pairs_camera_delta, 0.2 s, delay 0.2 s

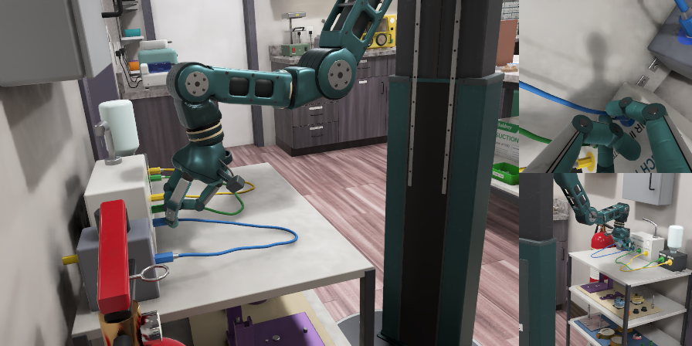R -148 85 734, -42 89 17, -87 -34 -36, 16, tips 0 29 106, 8 5 147, -10 6 147. Base. Camera 350, -7 -94 -33

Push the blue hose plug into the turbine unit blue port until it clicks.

position x=+1 y=+0 z=+1 rotation rx=+0.0 ry=+0.0 rz=-0.1 grip=+3 thumb thumb_x=+0 thumb_y=+0 thumb_z=-2 index index_x=+5 index_y=+3 index_z=-1 middle middle_x=-4 middle_y=+2 middle_z=-1 | base forward=+0 left=+0 turn_left=+0.0
